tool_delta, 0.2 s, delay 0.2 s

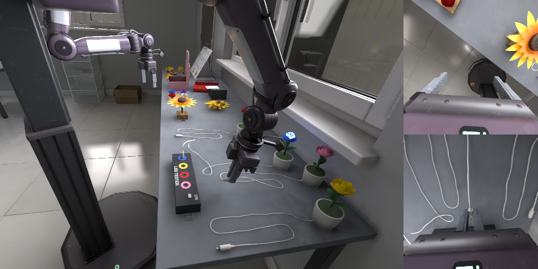R 113 397 432, -20 98 4, 9 6 -99, 10. L -279 289 1039, 0 100 0, 65 0 -76, 110. Base. Camera 456, 2 50 86, 100 -5 0

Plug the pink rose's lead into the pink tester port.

R477496464507531483490 L500500500500500500500 B500500500
